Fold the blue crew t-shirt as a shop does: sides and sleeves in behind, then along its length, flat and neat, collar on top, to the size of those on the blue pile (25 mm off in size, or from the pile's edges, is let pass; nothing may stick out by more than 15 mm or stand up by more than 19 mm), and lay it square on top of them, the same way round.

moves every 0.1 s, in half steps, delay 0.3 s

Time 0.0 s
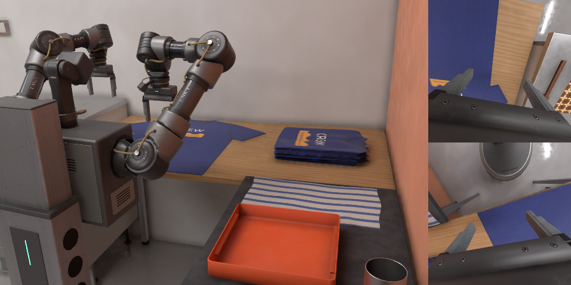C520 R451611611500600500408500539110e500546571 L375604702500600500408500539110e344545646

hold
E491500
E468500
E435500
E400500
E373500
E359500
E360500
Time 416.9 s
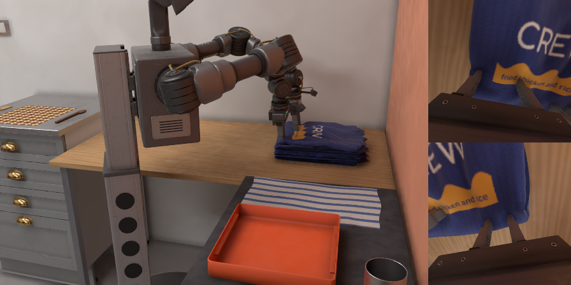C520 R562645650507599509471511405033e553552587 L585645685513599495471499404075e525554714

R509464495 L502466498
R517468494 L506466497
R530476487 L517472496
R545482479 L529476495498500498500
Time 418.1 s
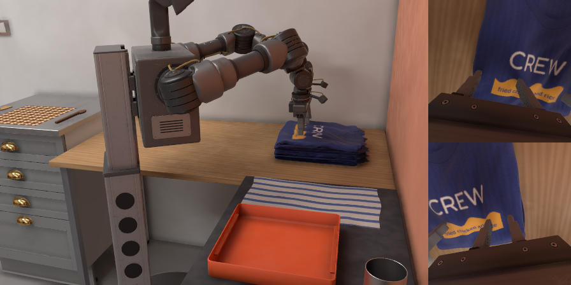C520 R581636642506600507471509405033e555547582 L597637683515599494471498404075e529550706

R500532504e499518506 L498524496
R502526502 L499518494
L498512498
L498506498
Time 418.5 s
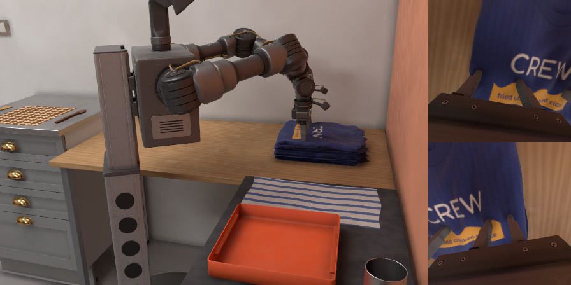C520 R583644642506600507471509405033e555552583 L596644683516599493471498404075e530555706

R500504500
hold
hold
hold
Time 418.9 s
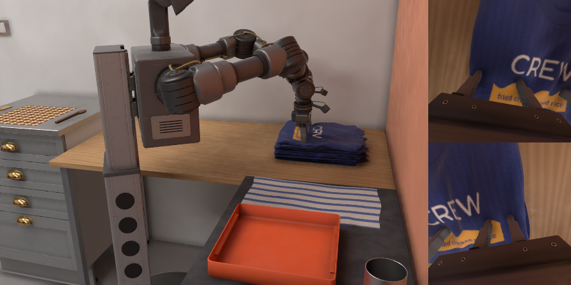C520 R583645642506600507471509405033e555553584 L596644682516598494471499404075e530556706

R500502502 L500504500
R500496502 L500498500
R500488500 L500490500
R502478500 L500482500
R502470500 L500474498
R502468498 L502468498
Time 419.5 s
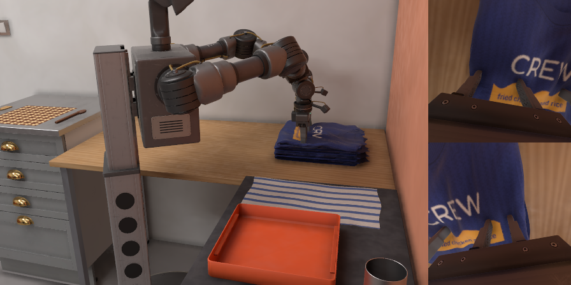C520 R583644642506600507471508405033e555552583 L596644682516598494471499404075e530555706

R504468497 L506466499
R515470492500500498500 L516470498498500496500
R526476485 L527476497497500494500
R535486480498500498500 L534486500497500492500
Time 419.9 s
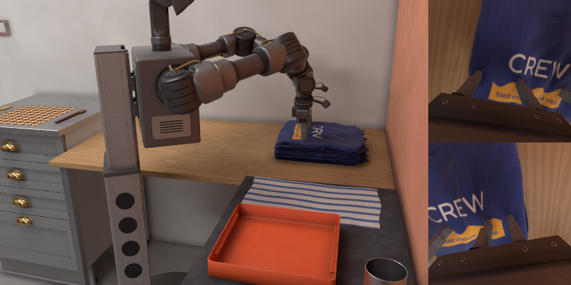C520 R584639642506600507471509405033e555549583 L597640682516598493471498404075e530553706

R537496478498500496500 L538496499497500490500
R535510480 L536508498497500490500
R530518483 L532518500497500492500
R519526490498500498500 L518526498499500494500
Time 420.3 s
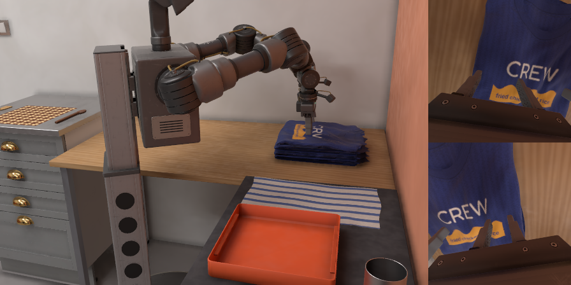C520 R588634639507600507471509405033e555546581 L602634682520598492471498404075e530551704

R506530497 L506532499
R500534502 L498530498
R500530502 L497528496
R502526502 L499524494
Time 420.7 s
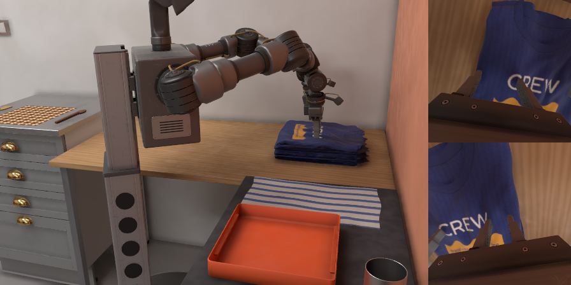C520 R595637636509599506471509405033e556549581 L608638682525596490471498404075e532555703

R500520502 L498518496
R500510502 L498512498
hold
R500496502 L500498500
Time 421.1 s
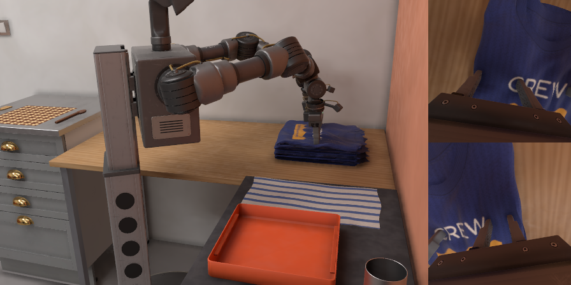C520 R595644636509599506471508405033e556554582 L608644681526596490471498404075e532559703

R500490500 L500490500
R500478500 L500480498
R502470500 L500472498
R504466498 L502468498
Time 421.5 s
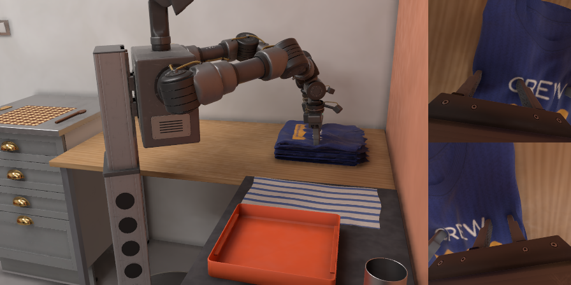C520 R595644636510599506471508405033e556554582 L608644681526596490471498404075e532559703

R506466497 L506468499
R515470490 L517470496498500496500
R528478485500502498500 L527474493497500492500
R537488478 L535484490497500490500
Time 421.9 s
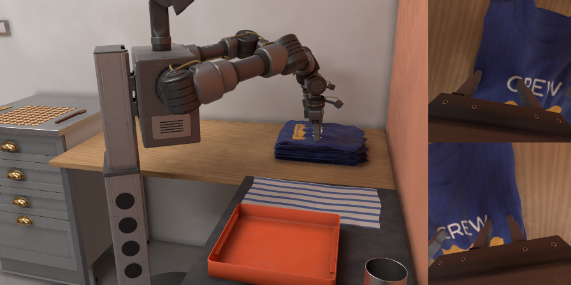C520 R595639636509599506471509405033e556551582 L608639681526596490471498404075e532556703

R537496478498500496500 L540496489497500490500
R535508478 L537510490497498490500
R530518481 L531518492497498490500
R520526488500500498500 L517526494
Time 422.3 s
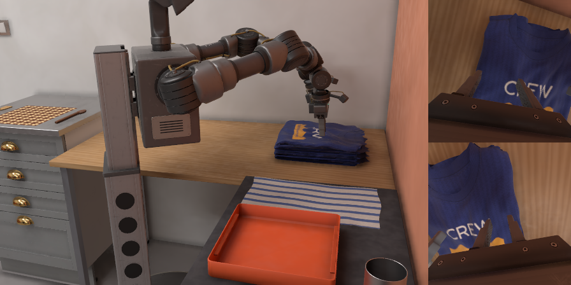C520 R600634634510599506471509405033e556549581 L613634679531595489471498404075e532554701

R508530497 L506530497
R500532502 L500530496500500498500
R500532504 L498530496
R500526504 L497524496
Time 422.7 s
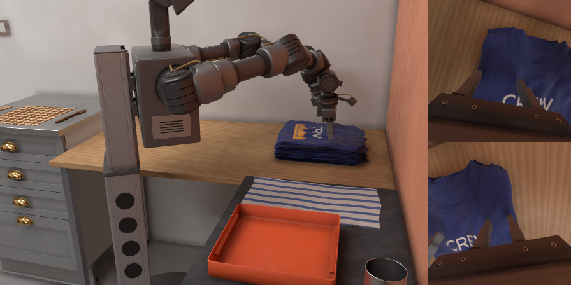C520 R606637630512599505471509405033e557552580 L619637678536592487471498404075e534558698

R500520502 L498518498
L498510498
R500504500
hold
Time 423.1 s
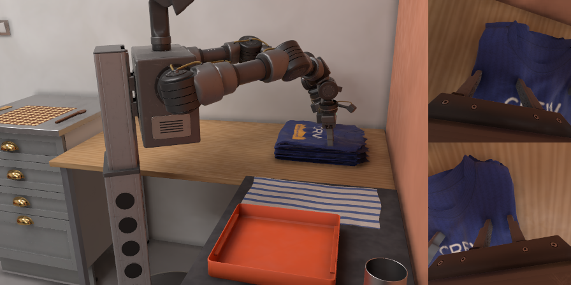C520 R606644631512599506471509405033e557557581 L619643677537592487471498404075e534562698

hold
hold
R500494500 L500496498
R500486500 L500486500
R500476500500500498500 L500476500498502500500
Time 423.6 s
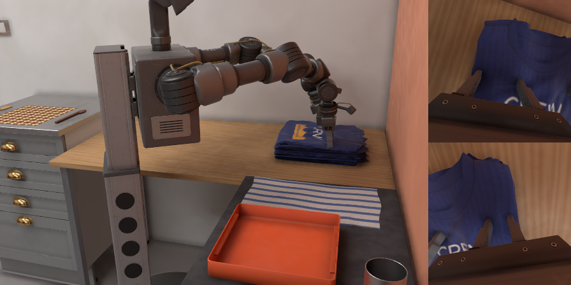C520 R606645631513599506471509405033e557557582 L619644677537592487471499404075e534563698

R498468500499500494500 L498468502
R496460502499502492500 L496460502496500498500
R492456501501502492500 L494452503
R488454503501502490500 L489452509496500498500e485462522
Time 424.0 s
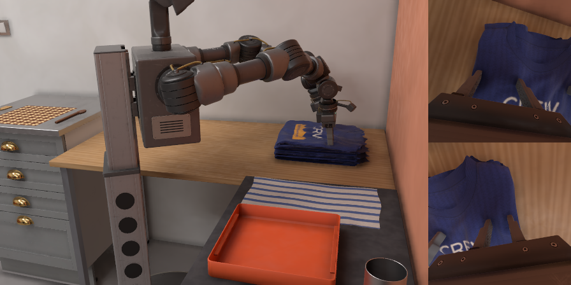C520 R606642631514599506471509405033e557555581 L619641677537592487471498404075e534561699

R484454502501500488500 L487454510494500497500e480464530
R478456501502502486500 L482456516492500497500e475474539
R469458502502502482500 L478458519492500497500
R465462504502502482500 L475462521492500497500
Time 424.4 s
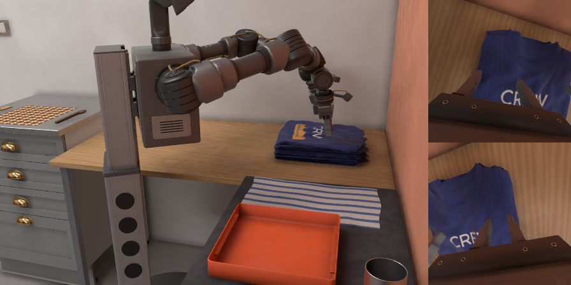C520 R604633631521598506471512405033e557548578 L617632678539591484471496404075e532555702

R463466506502502482500 L473464521492498497500
R463472506502504482500 L469470520492498497500
R461476505502504482500 L467472520493500495500
R463480506502502484500 L468478518495500495500
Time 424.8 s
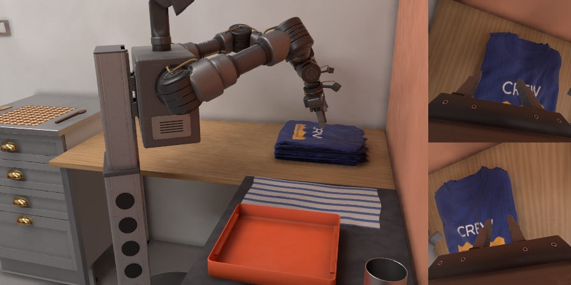C520 R598624632533594507471517406033e557538573 L613623682541589480471492405075e526550711

R467486506504502486500 L470484517494500497500
R473490505503502490500 L476490511494500499500
R482494502501502494500 L485494508496500500500
L494496503
